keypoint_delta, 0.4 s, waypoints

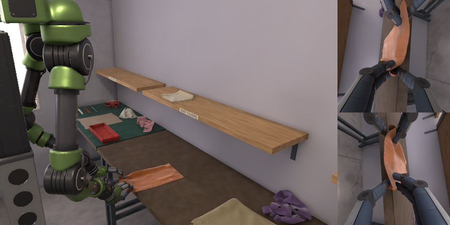R -199 810 1139, 51 29 81, 26 -95 17, 0, tips 0 -7 147, 12 5 147, -12 5 148. L -252 808 1241, 95 28 16, -26 95 -17, 0, tips 0 7 147, 12 -6 147, -12 -6 148. Base. Camera 1607, 0 33 94, 100 0 0

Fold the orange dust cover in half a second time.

R499489497t500527484i500480489m500480489 L497491498t500474484i500520490m500522489 B500500500
